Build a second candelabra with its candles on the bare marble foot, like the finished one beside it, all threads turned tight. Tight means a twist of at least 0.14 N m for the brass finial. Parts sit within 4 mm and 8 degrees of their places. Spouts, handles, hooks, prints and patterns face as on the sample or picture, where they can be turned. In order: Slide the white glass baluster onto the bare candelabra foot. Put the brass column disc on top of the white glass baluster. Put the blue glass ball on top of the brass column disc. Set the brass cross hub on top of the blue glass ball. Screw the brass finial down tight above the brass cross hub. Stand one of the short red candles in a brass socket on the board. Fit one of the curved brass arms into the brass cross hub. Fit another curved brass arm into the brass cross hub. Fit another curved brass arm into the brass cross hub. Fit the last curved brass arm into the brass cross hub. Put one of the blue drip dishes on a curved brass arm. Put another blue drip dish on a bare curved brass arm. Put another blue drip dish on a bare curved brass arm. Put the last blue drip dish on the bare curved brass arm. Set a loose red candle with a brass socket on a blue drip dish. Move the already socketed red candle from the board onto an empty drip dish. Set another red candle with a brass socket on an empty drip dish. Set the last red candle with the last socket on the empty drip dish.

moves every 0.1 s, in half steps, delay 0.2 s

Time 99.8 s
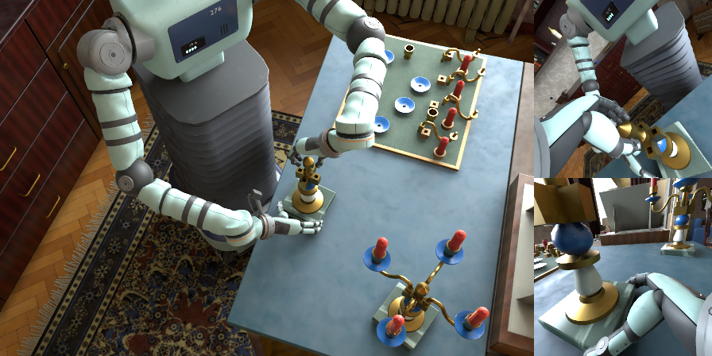C560 R503809400536564568588501453081t521476596i519598599m506597602e401770410 L508759410499600500597500474034t513484605i520438605m506438606e543722472

L500502502500498500500
L500502502500468500500
L502500502500428500500
L501500504500404500500
L501500504500398500500
L499500504500396502500
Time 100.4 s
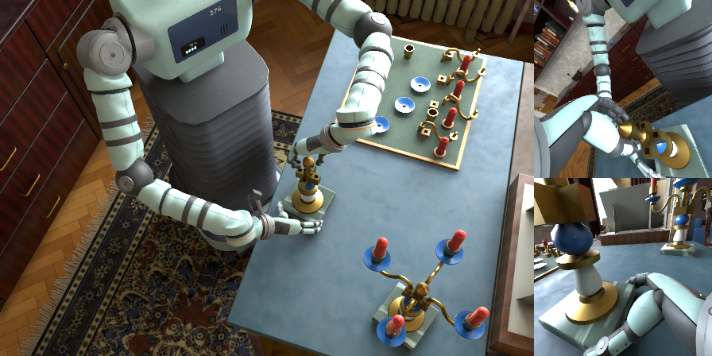C560 R503809400536564568588501453081t521476596i519598599m506597602e401770410 L508759410501600500598499520034t513484605i520438605m506438606e551725481

Rt489509504m501483503 L500500502498396502500
L500502502498398502500e523474532
L498502502500398502500
L500500502500398502500
L500500500500398500500
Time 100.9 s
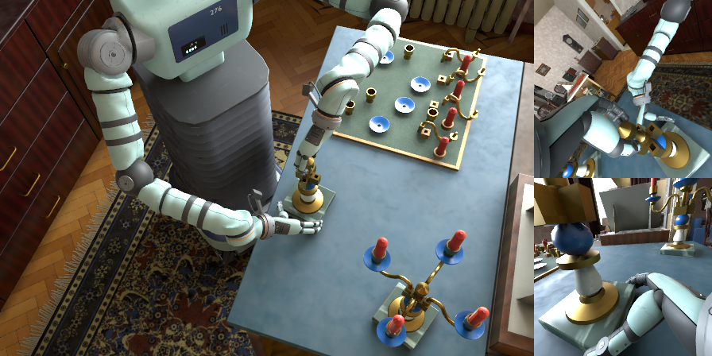C560 R503809400536564568588501452081t520476596i519598599m506597602e401770409 L508759410500600500538500593034t513484605i520438605m506438606e559719492

L500500500500396500500
L498500500500396500500
L498500500500396500500
L500500500500396500500
L500500502500396498500
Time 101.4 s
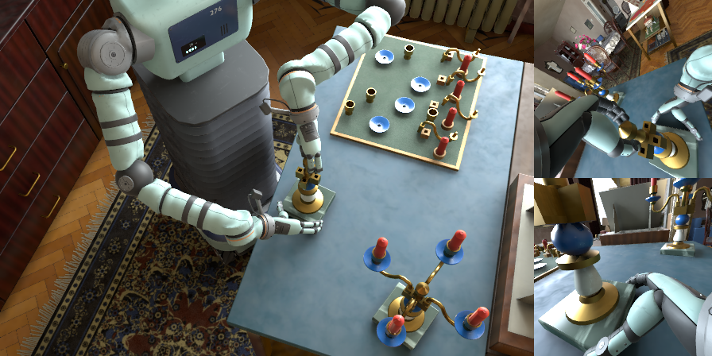C560 R503809400536564568588501452081t520476596i519598599m506597602e401770409 L508758410499600500444499583034t513484605i520438605m506438606e551709480

L500500502502398498500
L500498502502428498500
L500498502500468498500
hold
hold
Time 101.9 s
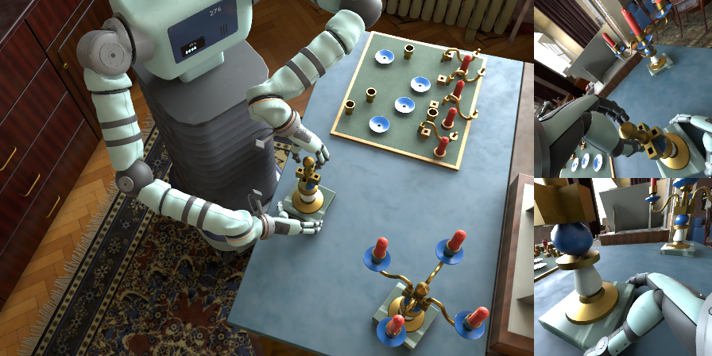C560 R503809400536564568588501452081t521476596i519598599m507597602e401770409 L508758410500600500403500526034t513484605i520438605m506438606e537695467

Lt500497499m500502499
Lt500493499i500504500m500506499
hold
L502502502i500504500m500505500
Lt499497500i500504500m500504500
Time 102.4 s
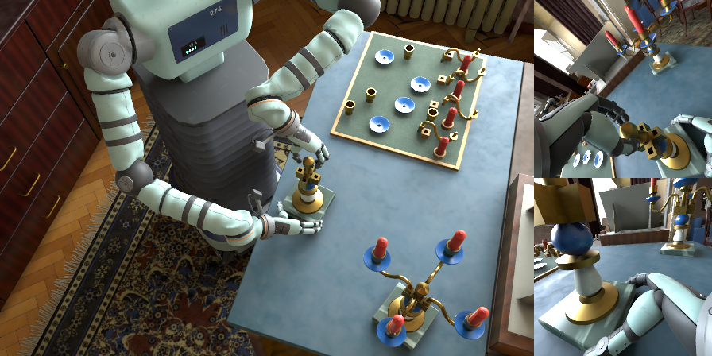C560 R503809400536564568588501452081t520476596i519598599m507597602e401770409 L508758410500600500403500526026t513479604i520440605m506442605e536695467

Lt499502500i500504500m500499500
Li500504500
Lt500499500i500499500m500501500
Lt500494499i500501499m499504499
Lm499503499
L500502502500502500500
L500502502500532500500t500496499m500502500
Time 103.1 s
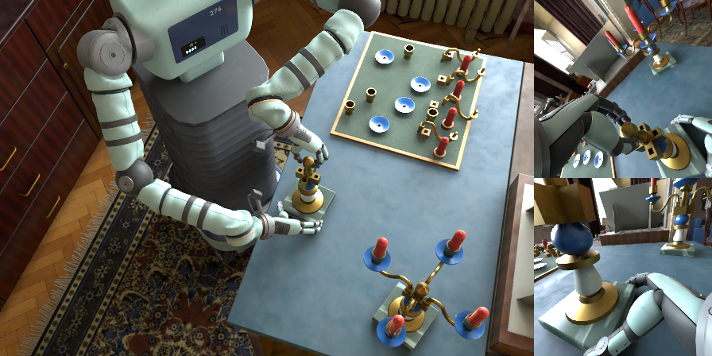C560 R503809400536564568588501452081t520476596i519598599m507597602e401770409 L508758410500600500403500526023t513479604i520443605m505444605e536695467

L500502502500572502500
L501502504500596502500i500502500e576574562
L503504505500602500500m500504499
L502504502498602500500t500496500i500503500
L500504502498602500500t500495499
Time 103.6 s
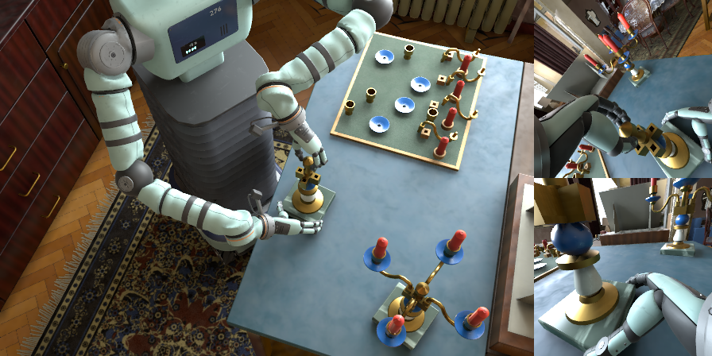C560 R503809400536564568588501452081t520476596i519597599m507597602e401770409 L508758410499600501432499573022t513478604i520443605m505444605e550709478

L502504502500604500500
L502504502500604502500
L500504502500604502500i499503499
L500504502500602502500
L500504502500602502500
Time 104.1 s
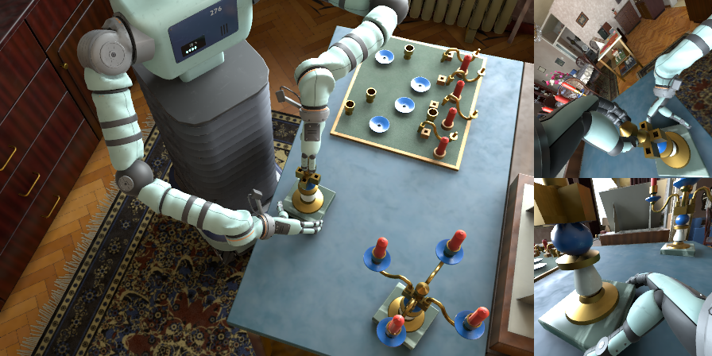C560 R503809400536564568588501452081t520476596i519597599m507597602e401770409 L509758410501600500523500597022t513478604i520443605m505444605e559719492

L500504502500604502500
L500504502502604500500
L500504502502604500500
L500504502502604500500
L500504502502602500500
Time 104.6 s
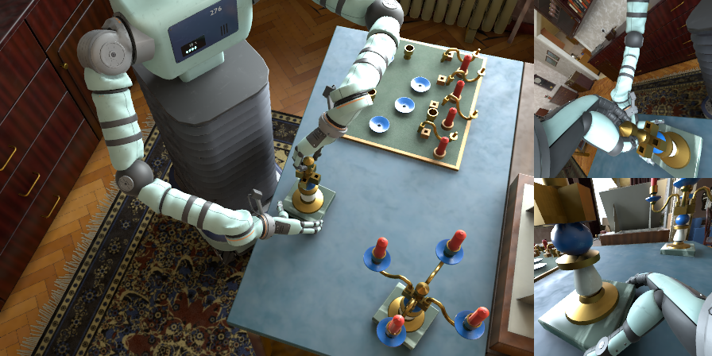C560 R503809400536564568588501453081t520476596i519597599m507597602e401770409 L509758410501600500594500535021t513477604i520443605m505444605e552724483

L500504502500572500500
L500504502500530500500
hold
Lt499496500
hold
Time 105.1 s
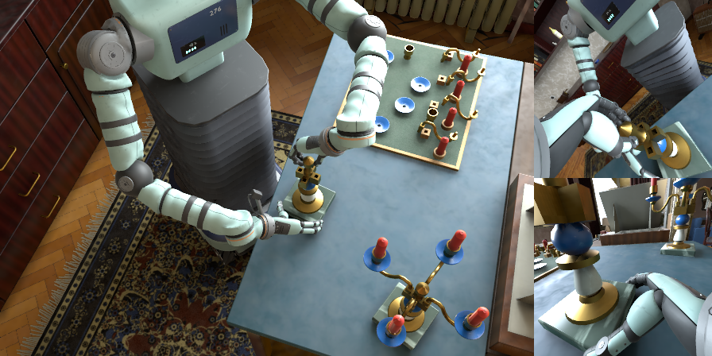C560 R503809400536564568588501453081t521476596i519597599m507597602e401770409 L509758410499600499597501474022t513478604i520443605m505444605e544722472

Lt500498500i500501500m500502500
Lt501500500i500499500m500499500
Rt490509503m499483503 Lt501501499
Lt500502500i500498500m500498500
Lt500503500i500497500m500498500
Lt500504500i500496500m500496500
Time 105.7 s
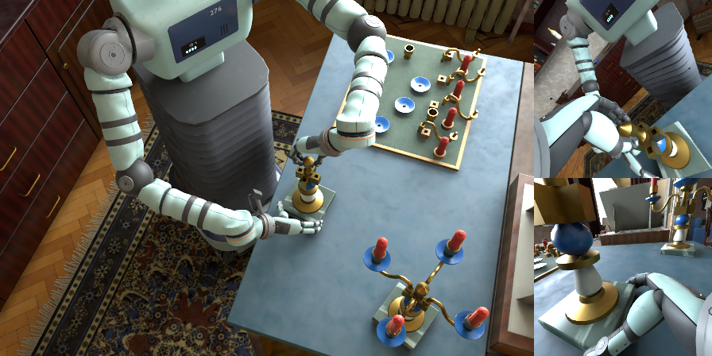C560 R503809400536564568588501453081t521476596i519598599m506597602e401770409 L509758410500600500597500474024t513479604i520442605m505442605e544722472

Li500498500
Li500499500m500497500
Li500499500
L500502502500498500500t500501500
L500502502500468500500
L500502502500428500500
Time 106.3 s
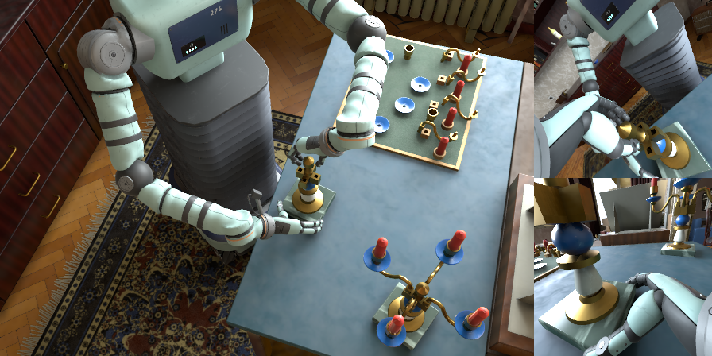C560 R503809400536564568588501453081t521477596i519598599m506597602e401770409 L509758410500600500597500474032t513483604i520439605m505438605e544722472

L501502504500404500500
L501502504500398500500
L500502502498396502500
L498502500498396502500e532482548
L498502500500396502500
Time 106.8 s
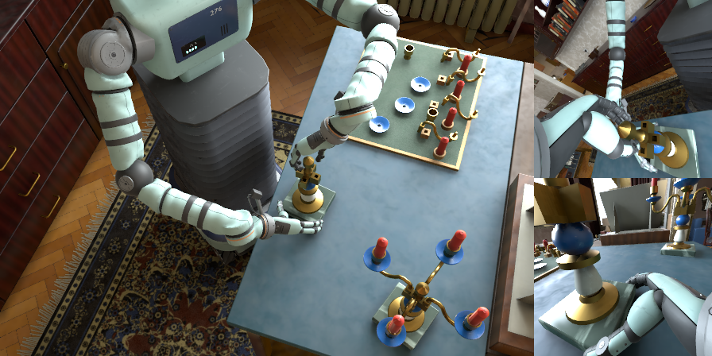C560 R503809400536564568588501453081t521477596i519598599m506597602e401770409 L509759410501600501588499547033t513483604i520438605m505438605e556723488

L500502502500398502500
L500500502500398500500
L498502500500398500500e487472471
L498502498498396500500
L498502500498396500500
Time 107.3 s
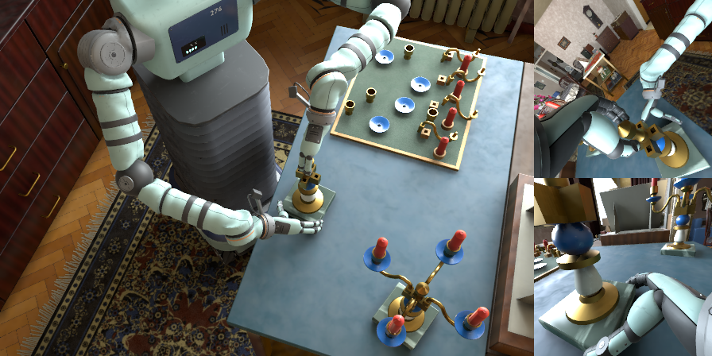C560 R503809400536564568588501453081t521477596i519598599m506597602e401770409 L509759411500600501510499600033t513483604i520438605m505438605e558715490

L498502500500396500500
L500502500502396500500
L500500500502396498500
L500500500502398498500
Rt488509504m501483503 L500500502500428498500
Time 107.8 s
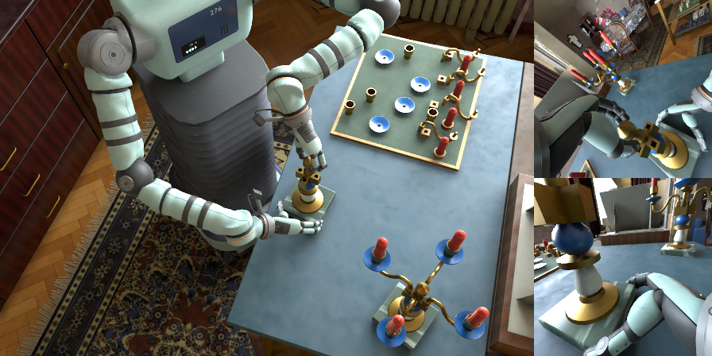C560 R503809400536564568588501453081t521477596i519598599m506597602e401770409 L508759410498600500423499563033t513483604i520438605m505438605e544702472

L500500502500468498500
hold
hold
Lt500499500m500501500
Lt500495500i500504500m500505500
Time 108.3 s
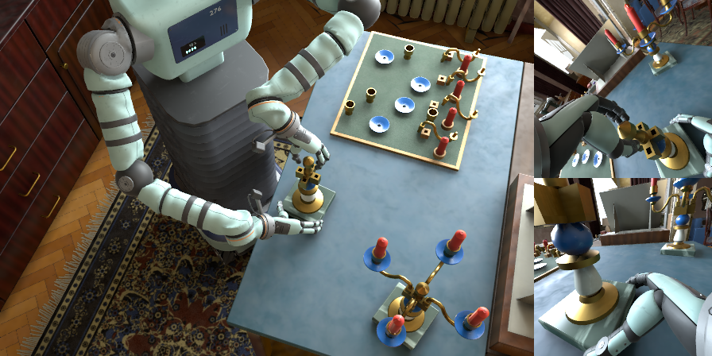C560 R503809400536564568588501453081t520476596i519598599m506597602e401770409 L508759410500600500403500525033t513483604i520438605m505438605e537696467

hold
Li500504500m500505500
Lt500497500i500504500m500505500
Lt500501500i500504500m500505500
Li500504500m500501499
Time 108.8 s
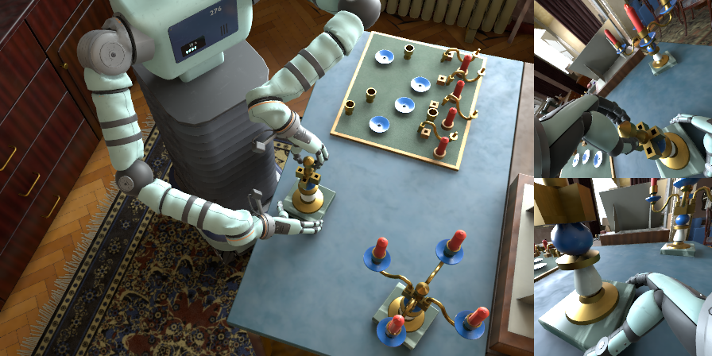C560 R503809400536564568588501453081t520476596i519598599m506597602e401770409 L508759410500600500403500525023t513479604i520443605m505444606e537696467

Lt500498500i499500500m500502499
L500502502500502500500t500493499i500501499m500504498
L500502502500532500500t500494499m500503499
L500502502500574500500i500503499m500504499
L499502504500596500500
L501502504500600500500t501495499
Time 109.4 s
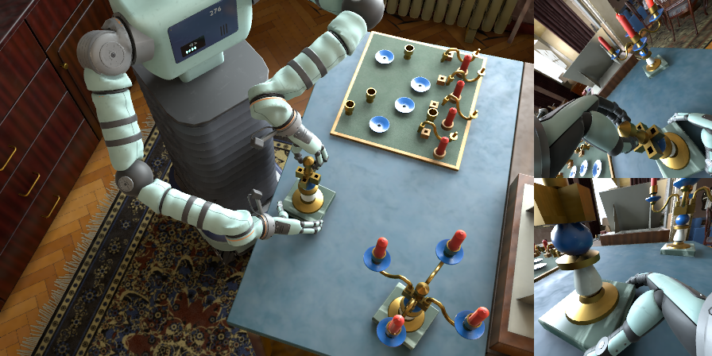C560 R503809400536564568588501453081t520476596i519597599m506597602e401770409 L508759410500600500414500551022t513478604i520444605m505444605e543701471

L500502502500602502500m500505498
L500502502500604502500t500495499
L500502502498604500500
L499502504498604502500
L499502504500604502500
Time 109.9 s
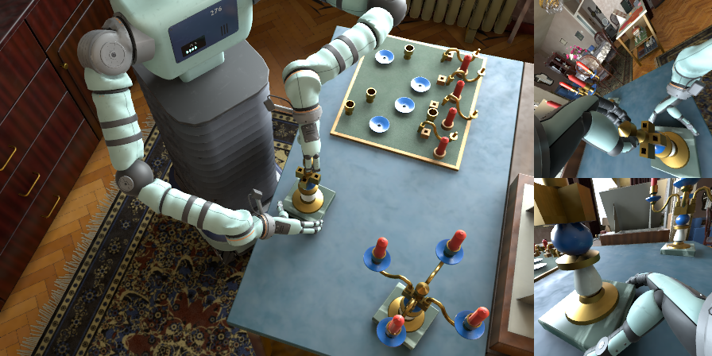C560 R503809400536564568588501453081t520476596i519597599m506597602e401770409 L508759410501600501493500600022t513478604i520444605m505444605e557716488

L500502502500602502500
L500502502500602502500
Rt490509503 L500502502500604502500e478526466
L498500502502604502500
L498500502502602500500
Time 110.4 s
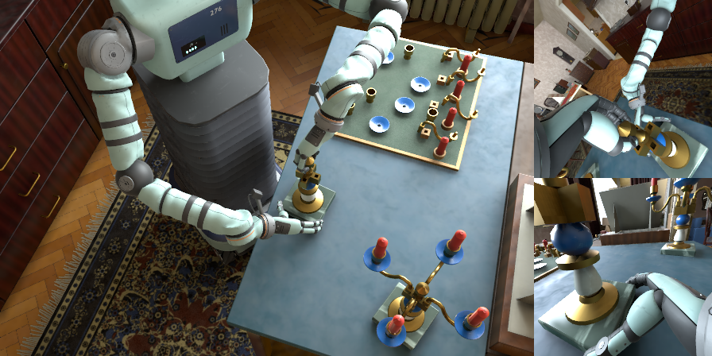C560 R503809400536564568588501453081t520476596i519597599m507597602e401770409 L509759410500600500579500561021t513478604i520443605m505444605e557723489

L498500502500602500500
L497500504500602500500
L498500502498572500500
L500500502498530500500
L499500504500506498500
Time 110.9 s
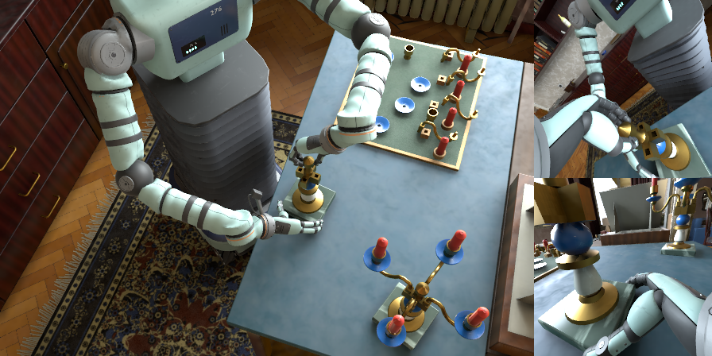C560 R503809400536564568588501453081t521476596i520597599m507597602e401770410 L508759410499600500597501477022t513479604i520444605m505445605e545722473

hold
Li500501500m500503499
Lt500498500m500501500
Lt500501500i500499500m500499500
Lt500501500i500499500
Lt500502500i500498500m500498500
Lt500502500i500497500m500498500
Lt500504500i500496500m500496500
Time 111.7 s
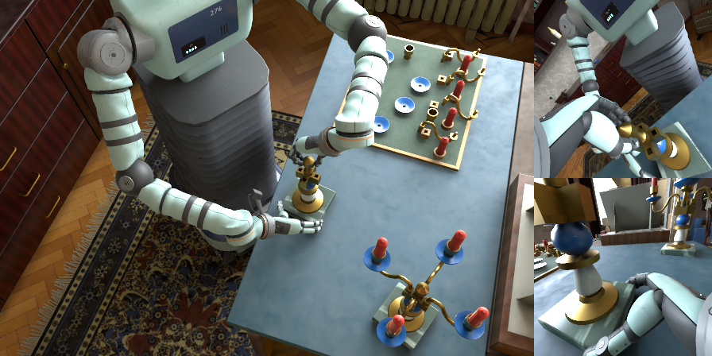C560 R503809400536564568588501453081t521477596i519597599m507597602e401770410 L508759411500600500597500474025t513481605i520443605m505444605e544722472

Lt500503500m500495500
Li500497500
hold
hold
L500502502500470500500
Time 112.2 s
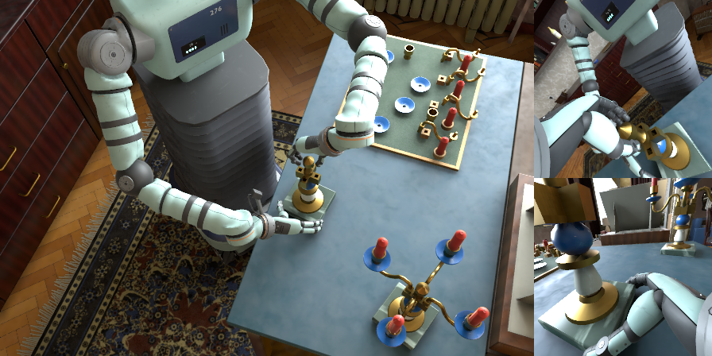C560 R503809400536564568588501453081t521477596i519597599m507597602e401770410 L508758411500600500597500474033t513484605i520439605m505438605e544722472

L500502502500426500500
L502502502500402500500
L502500502500398502500
L502500502498396502500
L500502502498396500500
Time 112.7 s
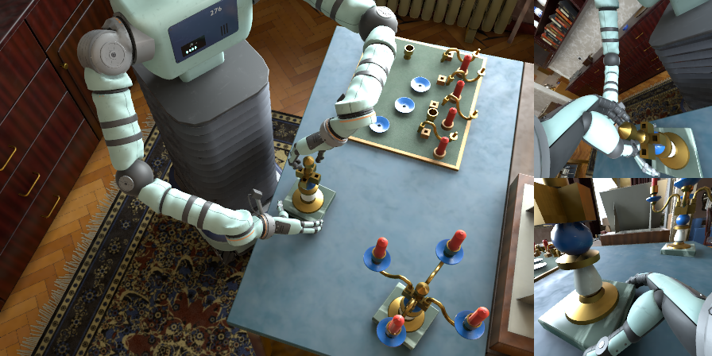C560 R503809400536564568588501453081t521477596i519597599m507597602e401770410 L508758411500600501592499538033t513484605i520438605m505438605e554724485

L498500500500398500500
L498500500500398502500
L498502500498398502500e499470494
L500500500498396502500
L500500500500396500500
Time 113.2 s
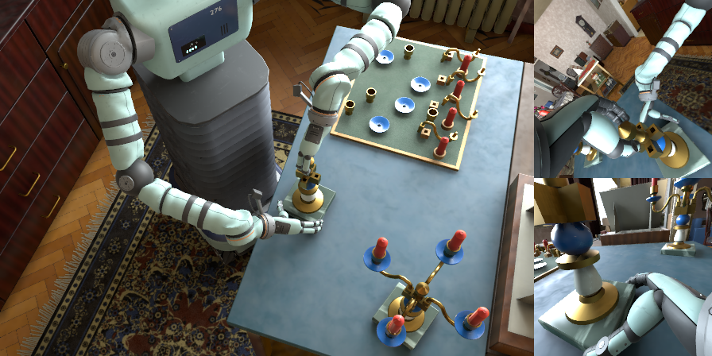C560 R503809400536564568588501453081t521477596i519597599m507597602e401770410 L508759411500600500520500598033t513484605i520438605m505438605e559715492

L498500500500396500500
L498502500500396500500
L500500498500396498500
L500500500502398498500
L500500500502398498500
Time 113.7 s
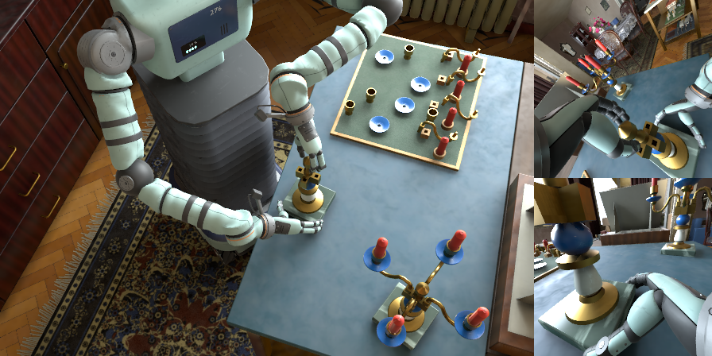C560 R503809400536564568588501453081t521477596i519597599m507597602e401770410 L508758410499600499429499571033t513484605i520438605m505438605e548704476

L500500500500426498500
L500498502500468498500
hold
hold
hold
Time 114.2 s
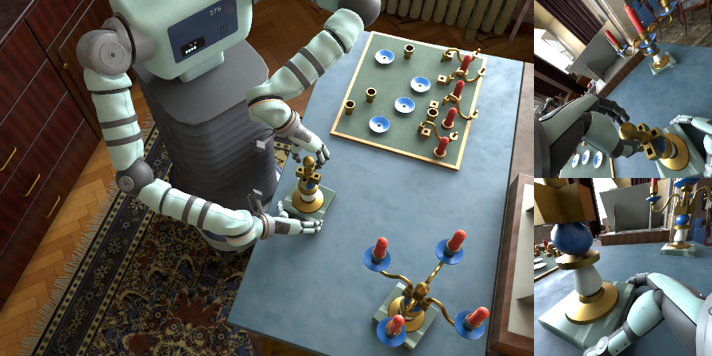C560 R503809400536564568588501453081t521477596i520597599m507597602e401770410 L508758410500600499403500525033t513484605i520438605m505438605e536694467

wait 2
L500504500
hold
Rt488509504
L500502502
hold
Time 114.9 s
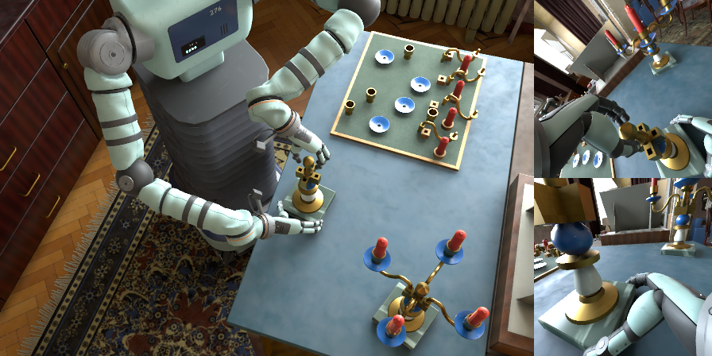C560 R503809400536564568588501453081t521476596i519597599m507597602e401770410 L508758410500600500403500526033t513484605i520438605m505438605e536694467

Lt500495500i500503501m500504500
L500502502t500494500i500504501m500505500
Lt500494500i500505500m500505500
Lt500495500i500507500m500505500
Lt500500499i500507500m500505500
Li500504500m500501500
Lt500495499i499502499m500502499
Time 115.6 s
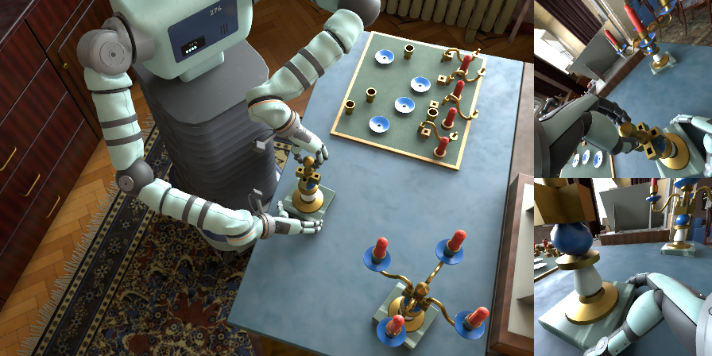C560 R503809400536564568588501453081t521476596i519597599m507597602e401770409 L508758410500600500403500526022t513479605i520445606m505444606e536694467

Lt501491499
L498502502500514500500m500503499
L500502502500552500500i500503499
L502502502500586500500t500494499i500504499
L502502502500600500500
L502502502500604500500i499504499
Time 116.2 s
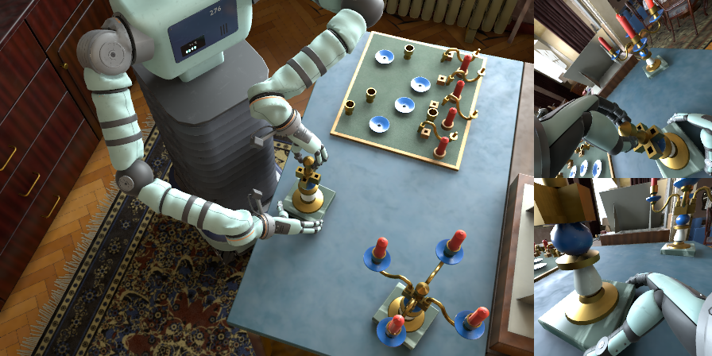C560 R503809400536564568588501453081t521476596i519597599m507597602e401770409 L508758410500600500414500550021t513478605i520444606m505443606e544701472

L500502502500604500500
L500502502498604502500
L500502502498604502500
L502504502500602500500
L502502502500602502500
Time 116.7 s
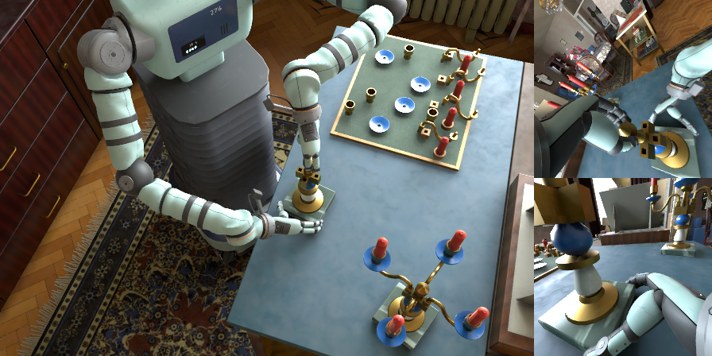C560 R503809400536564568588501453081t521476596i519597599m507597602e401770409 L508758410500600501494499600021t513478605i520444606m505444606e558715490

L500502500500604502500
L500502500500602502500e484532477
L500502502500602502500
L498504502500604502500
L498502502500604500500m500505498
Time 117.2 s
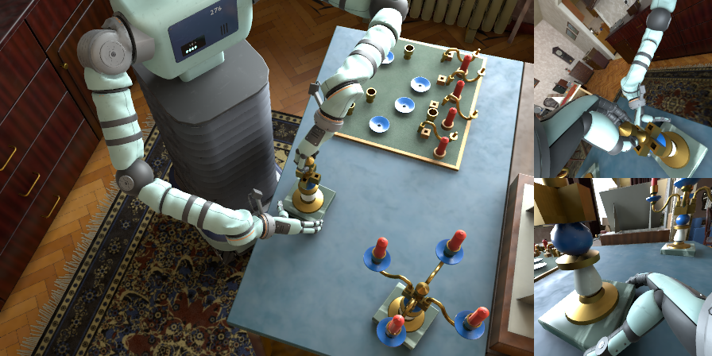C560 R503809400536564568588501453081t520476596i519597599m507597602e401770409 L509758411501600500579499561021t513477605i520444606m505443606e556723488

L498502502500604500500
L498502502500590500500
L498502500500550500500
L498502502500516498500
hold
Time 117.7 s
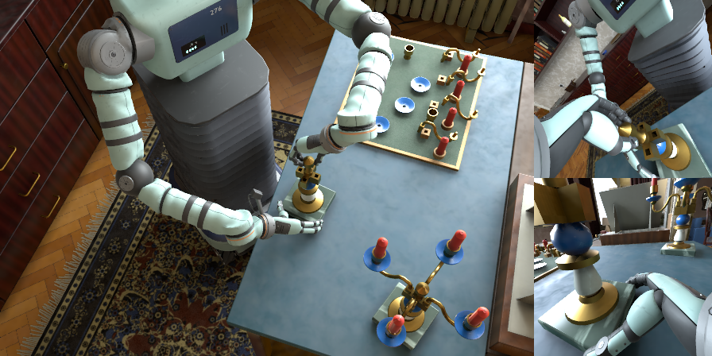C560 R503809400536564568588501453081t521476596i519597599m507597602e401770410 L508758411499600500597501477021t513479605i520445605m505445605e544722473

L500502502
Lt500495499i500502499m500502499
Lt500499500i500501500m500501500
Lt500501500i500499500m500499500
Lt500502500i500498500m500498500
Lt500502500i500498500m500498500
Rt490509503 Lt500503500i500497500m500497500
Lt500504500i500494500m500495500
hold
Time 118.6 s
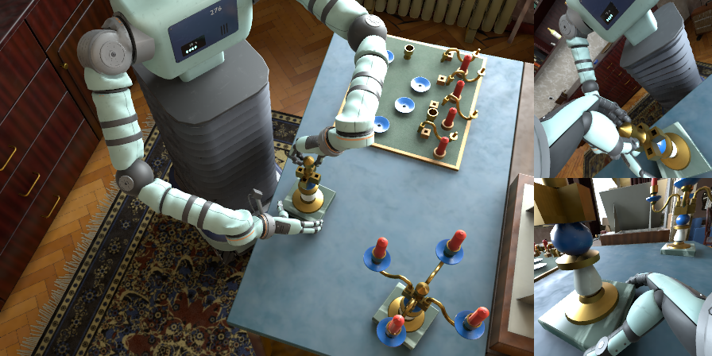C560 R503809400536564568588501453081t521476596i519597599m507597602e401770410 L508758411500600500597500474026t513481605i520443605m505442605e544721472

Lt500502500
hold
L500502502500486500500
L500502502500448500500
L500502502500412500500
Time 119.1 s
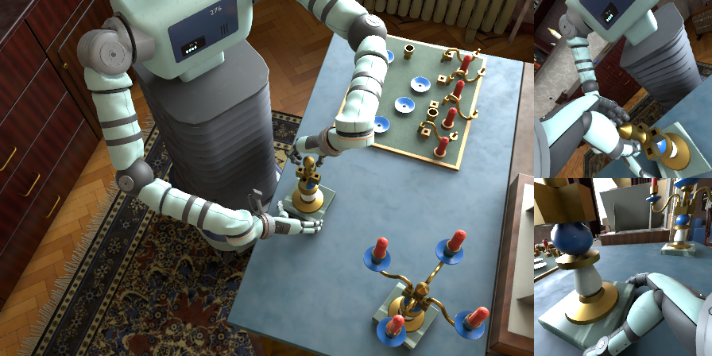C560 R503809400536564568588501453081t521477596i520597599m507597602e401770410 L508758411500600500597500475034t513484605i520438605m505438605e545722473

L502502502500398500500
L502502502500398500500
L500502500498398502500
L498500500498396502500
L498500502500398502500
